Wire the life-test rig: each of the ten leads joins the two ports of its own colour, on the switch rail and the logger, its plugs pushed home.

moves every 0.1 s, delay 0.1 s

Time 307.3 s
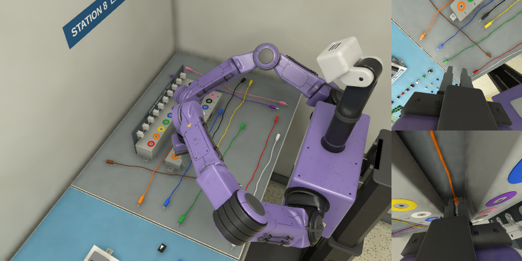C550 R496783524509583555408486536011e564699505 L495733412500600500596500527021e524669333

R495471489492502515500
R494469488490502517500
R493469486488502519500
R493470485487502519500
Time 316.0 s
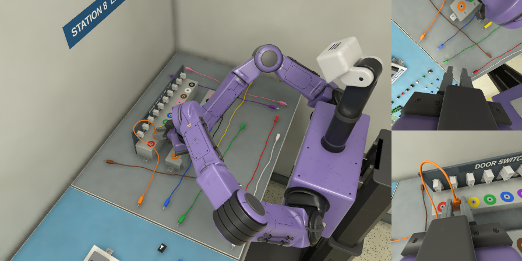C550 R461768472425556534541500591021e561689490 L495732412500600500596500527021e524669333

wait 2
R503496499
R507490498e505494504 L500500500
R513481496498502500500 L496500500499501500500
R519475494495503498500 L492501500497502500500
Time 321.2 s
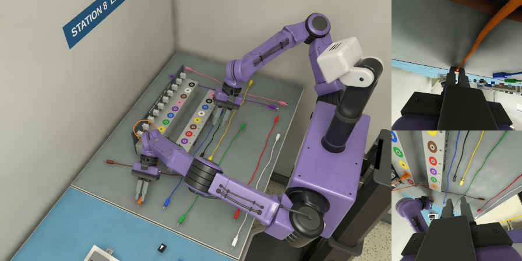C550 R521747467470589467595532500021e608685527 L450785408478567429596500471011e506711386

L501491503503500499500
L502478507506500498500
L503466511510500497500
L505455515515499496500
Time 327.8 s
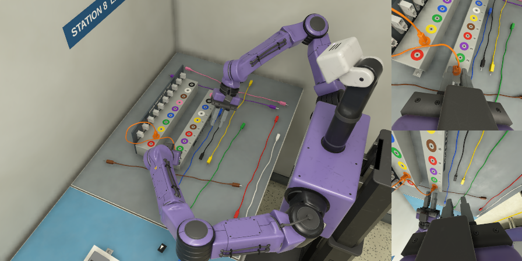C550 R518749466471588463595530495021e607686528 L479769449516575564597500475021e500711338

R479523496483511494500 L496447481487502506500
R481528496482511494500 L495446476482503508500
R484530495481511494500e485528508 L493447472480503509500
R487532494481511494500e488531509 L492451466478504509500
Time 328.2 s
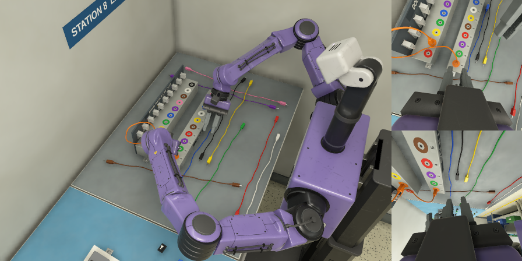C550 R511758465472581448596518477021e599694529 L478750441511587548596504472021e504697338

R489532494481511493500e489532508 L491456461478504509500
R492531493483510494500e491529506 L490464454478504509500
R494528493486509495500e494526505 L489471450478503510500
R496521494490507497500 L488479445478503510500
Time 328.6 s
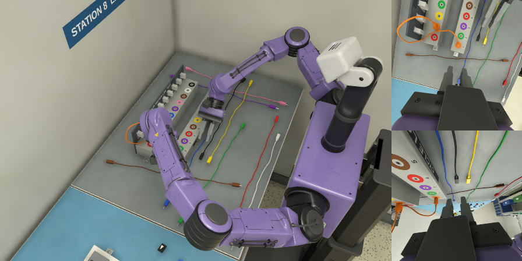C550 R508768463471572436593506464021e596702531 L475737429504596528594506467021e507688338

R498515495493505498500 L487486443478503510500e512486489
R499508497 L488493446479503508500e509491488
L489497451482503507500
L492500463486502505500
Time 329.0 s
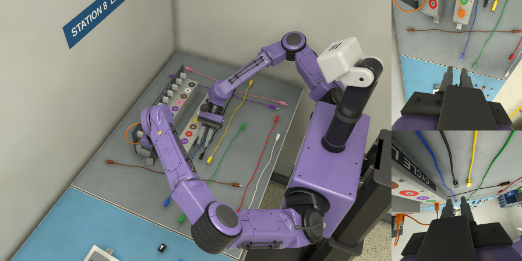C550 R507773461469567432591500459021e595707532 L471732411493600504592508462021e512683334

L494501474490501504500
L497501487
hold
hold
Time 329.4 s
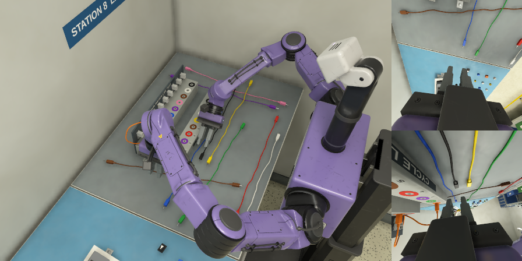C550 R507773461469567433591500459021e595707532 L469732402489599493591508460021e513681331

hold
R500505499500499500500
R500510497
R499519495500498499500
R499525494
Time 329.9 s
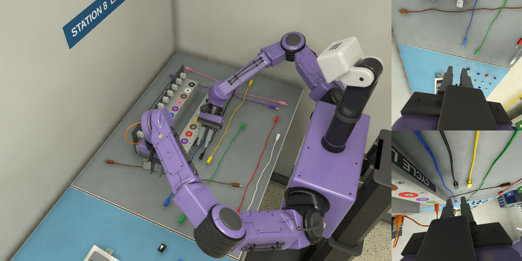C550 R507775461470567432592500460021e593709532 L469732402489599493591507460021e513681332

R499526493
R500523493
R500515495
R500510497
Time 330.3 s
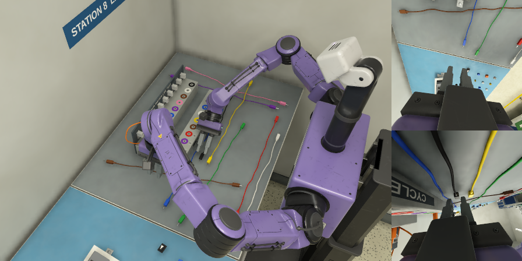C550 R506782458471567432592500461021e590711531 L469733402489599493591507460021e513681332

hold
hold
hold
R500501500500500500479
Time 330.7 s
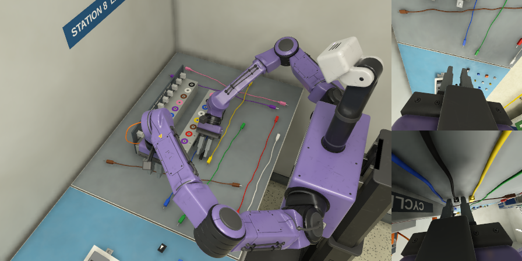C550 R506785458471567432592500461021e589712531 L469732402489599493591507460021e513681332

hold
hold
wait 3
R501496501501499500500
R502490504503498500500
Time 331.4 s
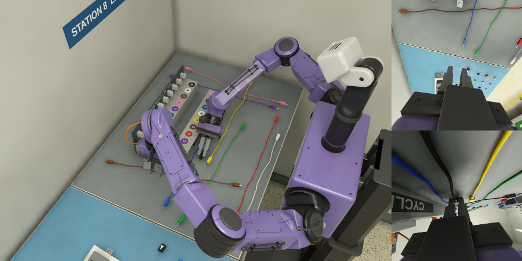C550 R506785458471567432592500461011e590712531 L469732402489599493591507460021e513681332

R502479508507496501500e506483500
R503470513511495501500e507475498
R504462517515493502500
R504458521518491502500
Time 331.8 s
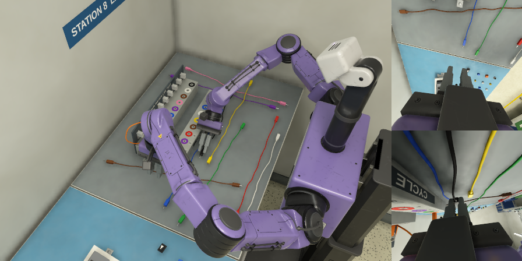C550 R507779460473571435593503464011e591708530 L469733402489599493591507460021e513681332

R504458524521490502500
R504460527522489501500
R505463529522489501500e508469490
R505466531522489502500e509474491
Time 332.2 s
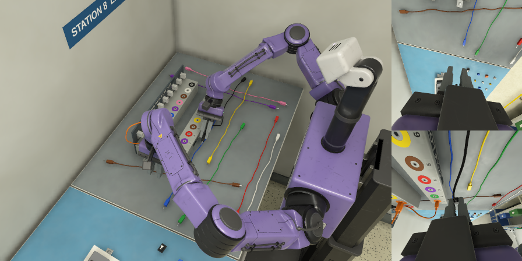C550 R508765468477584450596513476011e594695528 L469732402489599493591507460021e514681332

R505468533522489502500e509478492
R504471535522489502500
R504474536522489502500
R504477537522490502500
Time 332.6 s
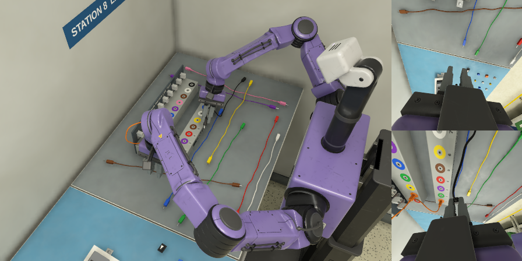C550 R510754479480593470598519493011e598686525 L469733402489599493591507460021e513681332

R505480538522490502500
R505483539522490502500e510489497
R505486539522489502500e510493499
R505490540522489502500e510496500
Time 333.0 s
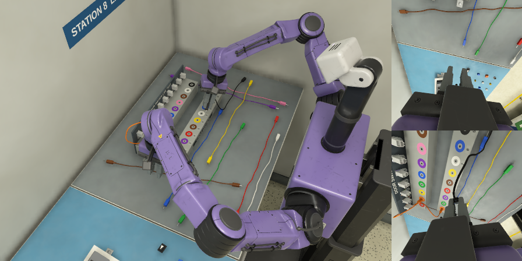C550 R512746493479598495597521512011e602681523 L469732402489599493591507460021e513681332

R505494540522489502500e510497501
R505498540522490502500e511499502
R505502539522490502500e510501504
R505506539522490502500e510504505
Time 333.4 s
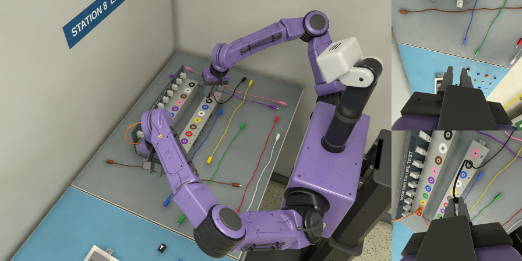C550 R513744506476596515594519528011e605680524 L469732402489599493591507460021e513681332

R504511537522489502500
R504517535522489502500
R504523530521490502500
R504528526521490502500
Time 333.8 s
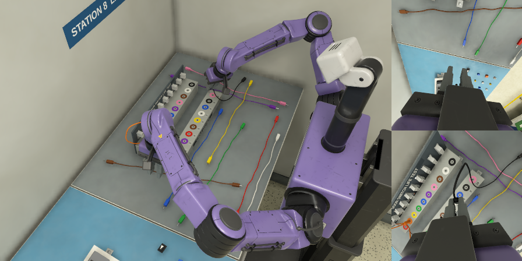C550 R514747519471589536589512544011e608682525 L469733402489599493591507460021e513681332

R504532520519491502500e498512507
R503532514516492502500e495513507
R502527508511494502500
R501520504507496501500
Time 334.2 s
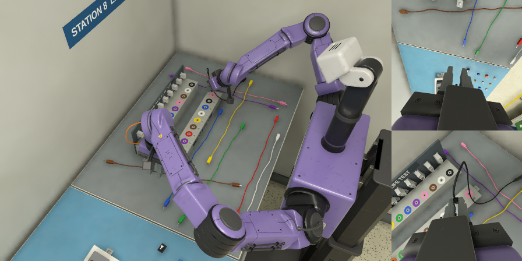C550 R516758526464578551584502555011e608685528 L469732402489599493591507460021e513681332

R500511501
hold
hold
R500500500
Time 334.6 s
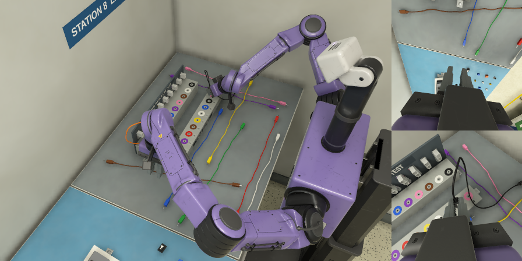C550 R516763527461574555581500558011e607687528 L469733402489599493591507460021e513681332

hold
hold
hold
hold
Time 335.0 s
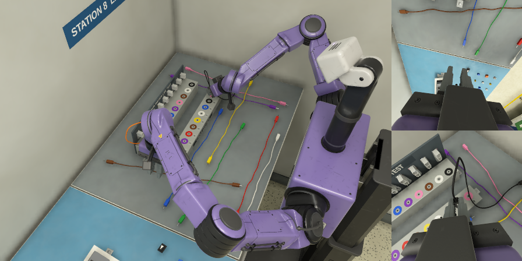C550 R516763527461574555582500558011e607687528 L469733402489599493591507460021e513681332

hold
hold
hold
hold
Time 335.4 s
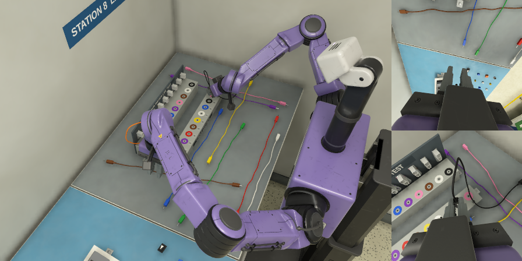C550 R516763527461574555582500558011e607687528 L469733402489599493591507460021e513681332

R500505500
R501511501
R501518501
R500521501
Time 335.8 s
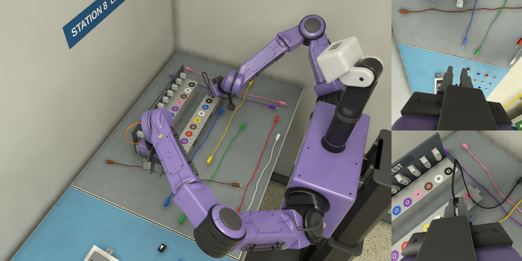C550 R516764527461574555582500558011e606687528 L469732402489599493591507460021e513681332

R500521500
R500519499
R500517499
R500517500
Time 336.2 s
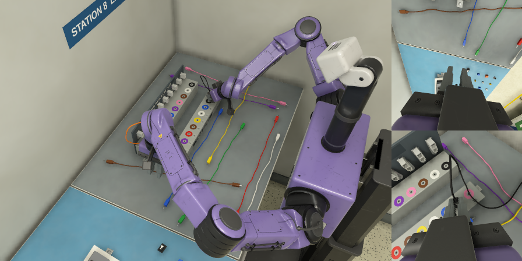C550 R516771528461574555582500558011e603689529 L469733402489599493591507460021e513681332

R501518500500501500500e493509502
R501518501
R501517501
hold
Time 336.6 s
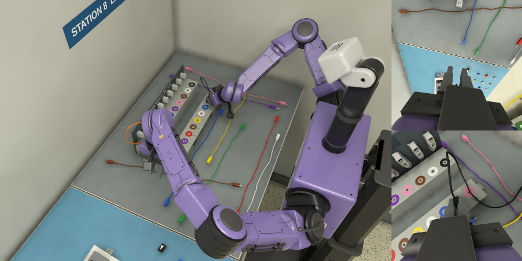C550 R516775527460572557582500557011e601691529 L469732402489599493591508460021e513681332

R501510501
R501506501
R501502501 L498501502
R501498501
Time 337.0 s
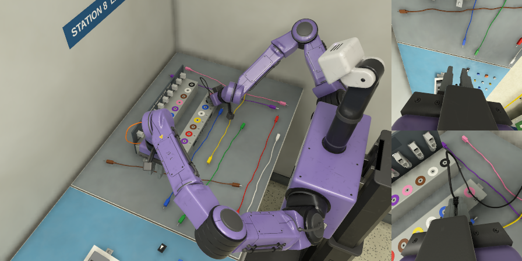C550 R516775527460572557582500557011e601691529 L469732402489599493591507460021e513681332

hold
hold
hold
R501498500500500500510
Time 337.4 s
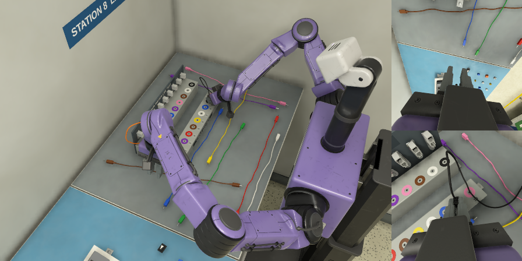C550 R516775528461574555582500558011e602691529 L469733402489599493591507460021e514681332

hold
hold
hold
hold
